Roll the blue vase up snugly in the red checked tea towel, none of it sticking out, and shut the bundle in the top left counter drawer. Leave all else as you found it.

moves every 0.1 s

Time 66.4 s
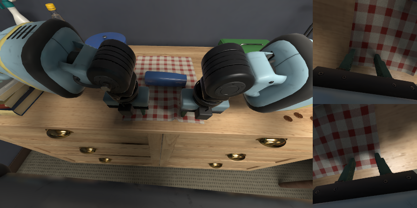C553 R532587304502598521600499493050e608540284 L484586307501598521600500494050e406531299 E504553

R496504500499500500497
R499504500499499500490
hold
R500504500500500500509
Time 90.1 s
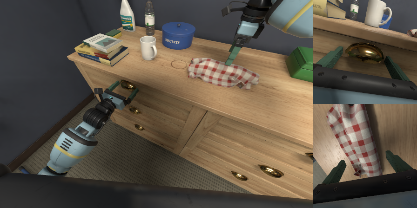C553 R578566361500600500548500588105e596528288 L465602360546500589589500454110e405616244 E504553

L502500504
L502500503
L503500504
L500500500
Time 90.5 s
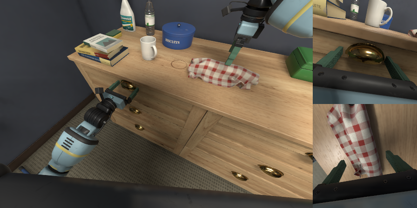C553 R578566361500600500548500588105e596528288 L466602361546500589589500454110e405616245 E504553

hold
hold
hold
hold
hold
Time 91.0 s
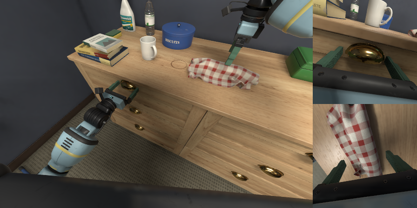C553 R578566361500600500548500588105e596528288 L466602361546500589589500454110e405616244 E504553

L501499500500500500460
L501499500500500500460
L501501501500501500460
L499501501500500500490
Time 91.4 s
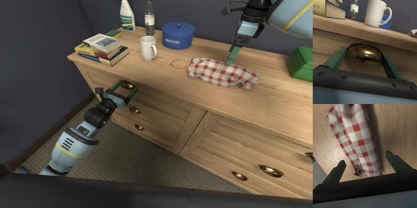C553 R578566361500600500548500588105e596528288 L466602360546500589589499454092e405616244 E504553

L497501498500500500490
L495501493500500500490
L491501485
L487501476
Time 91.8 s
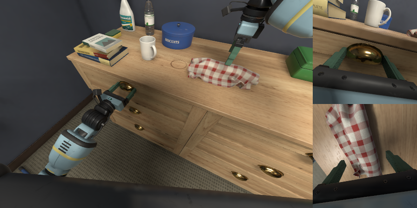C553 R578567361500600500548500588105e596528288 L464602357545500589589500455092e404616241 E504553

L482501468
L479501462
L478501460
L477501460
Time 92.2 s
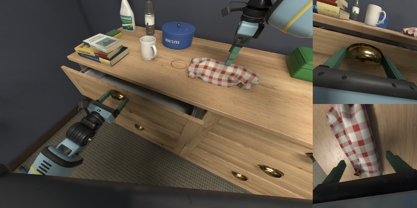C553 R578566361500600500548500588105e596528288 L456602341546500589589500454092e396615226 E504553

L477501460
L477501460
R500504500500499500500 L477501460
R500514501500497500500 L477501460
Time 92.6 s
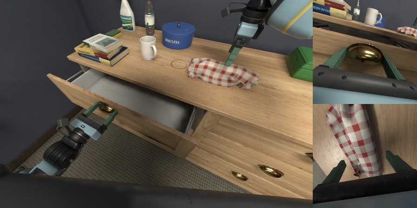C553 R578568361500600500547500588105e596528288 L447602323546500589589500454092e388608207 E504553

R500521502500496500500 L477501461
R500522501 L478501461
R500521501 L478502461
R499521500 L478502462
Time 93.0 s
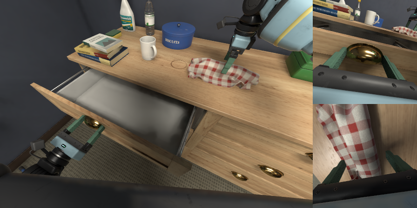C553 R578578362500600500544501590105e598533288 L438602305546500589589500454092e382595188 E504553

R499521500 L480502467
R500519500 L485502476
R500515500 L490502486
hold
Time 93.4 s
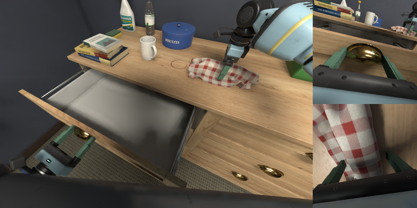C553 R578585362500600500544500590105e599538288 L433602296546500589589500454092e381584178 E504553

L497502499
L497502500
R499500500
R499500500500500500460
R499500500500500500460
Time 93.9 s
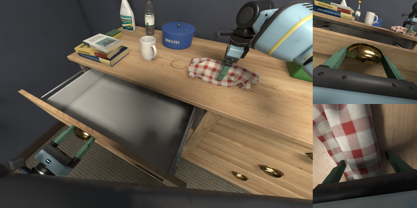C553 R578585362500600500544500590101e599538288 L433602296546500589589500454092e381583177 E504553

R500500500500500500460
R500500500500500500460
R500500500500500500460
R499500501500500499490
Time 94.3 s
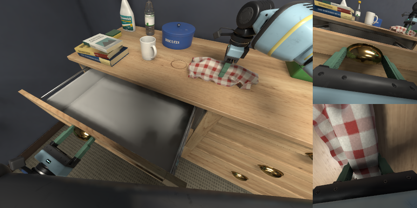C553 R578585362499600500544500590055e599538288 L433602296546500589589500454092e381583177 E504553

R499500501500500499490
R500501501500500500490
R500497500500500500490
R500486500
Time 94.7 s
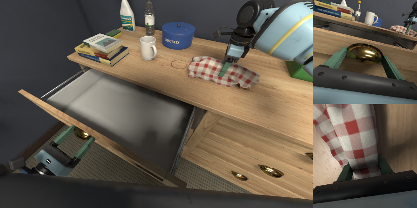C553 R578584362500600500544500590055e599538288 L433602296546500589589500454092e380583177 E504553

R499474499
R497466497
R494464490
R488462480e512482492
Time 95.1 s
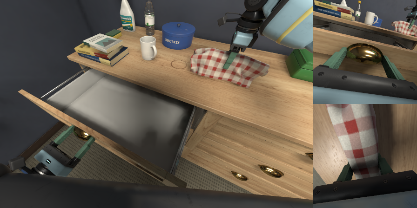C553 R577572360500600500544500590055e599532287 L433602296546500589589500454092e381583177 E504553

R481465474500501500500e513483491
R470472473e507485494
R460483476e499487498
R453492481e491487502
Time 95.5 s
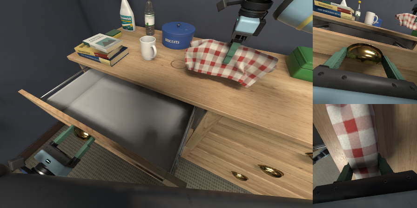C553 R565560349500600500545499589055e603525284 L433602296546500589589500454092e380583177 E504553

R449498484
R448501485
R448502485
R448501486
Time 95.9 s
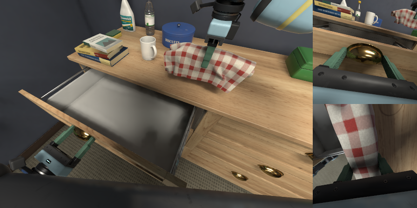C553 R543560342500600500545500589055e595524288 L433602296546500589589500454092e381583177 E504553

R449501486e473495509
R449501485
R449501485
R449501486
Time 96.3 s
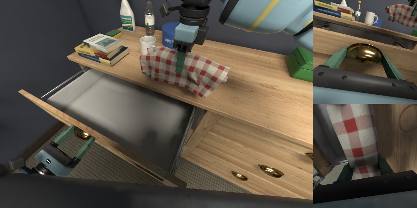C553 R521560336500600500545500589055e582523292 L433602296546500589589500454092e381583177 E504553

R449501486
R449501486e462496504
R450502485500501500500e462496502
R452505482e463498501
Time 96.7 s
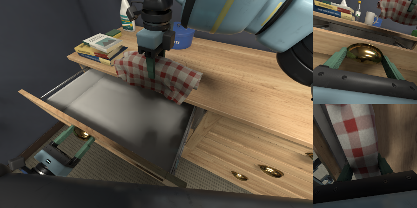C553 R499561329501600500545500589055e566522294 L433602296546500589589500454092e381583177 E504553

R458512478e471504501
R469521474e485508501
R479524474
R487520479
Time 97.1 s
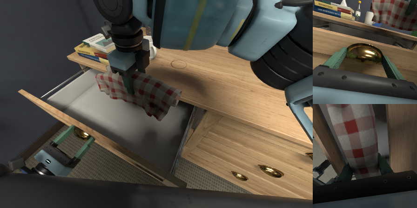C553 R485569318500600501546499589055e557524294 L433602296546500589589500454092e381583177 E504553

R492512487
R497505495
R499501499
hold
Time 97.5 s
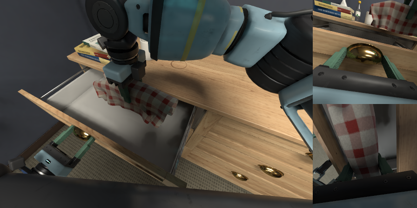C553 R483573315500600500546500589055e557526294 L433602296546500589589500454092e381583177 E504553

hold
hold
hold
hold
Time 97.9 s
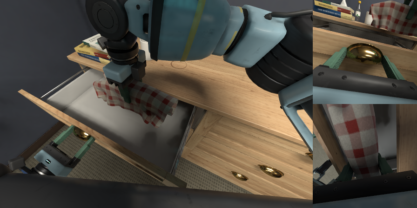C553 R483573315500600500546500589055e557526294 L433602296546500589589500454092e381583177 E504553

R499499501
hold
hold
hold
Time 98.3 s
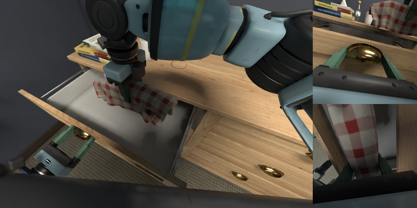C553 R483572315500600500546500589055e557526294 L433602296546500589589500454092e381583177 E504553

hold
hold
R500511501
R501523502
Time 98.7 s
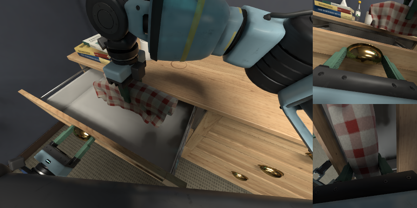C553 R483574315500600501546499589055e557527295 L433602296545500589589500455092e381583177 E504553

R501535503
R501541504e501520503
R502545504e503520502
R502546504
